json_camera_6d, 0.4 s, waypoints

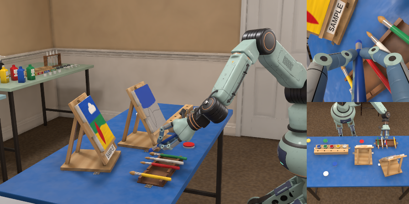R 32 158 1388, -73 52 46, 60 80 6, 6, tips 0 -9 145, 11 6 146, -10 5 145. Base. Camera 608, -1 -97 -25
{"arm": {"position": [0.032, 0.158, 1.388], "rotation": [0.332, -0.317, 0.888, 0.602, 0.796, 0.059], "gripper": 0.006, "thumb": [0.000, -0.009, 0.145], "index": [0.011, 0.006, 0.146], "middle": [-0.010, 0.005, 0.145]}, "base": [0.000, 0.000, 0.000]}

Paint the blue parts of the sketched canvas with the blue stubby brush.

{"arm": {"position": [0.010, 0.202, 1.331], "rotation": [0.384, -0.253, 0.888, 0.524, 0.851, 0.016], "gripper": 0.014, "thumb": [-0.002, 0.008, 0.134], "index": [-0.016, -0.007, 0.125], "middle": [0.018, -0.008, 0.122]}, "base": [0.000, 0.000, 0.000]}
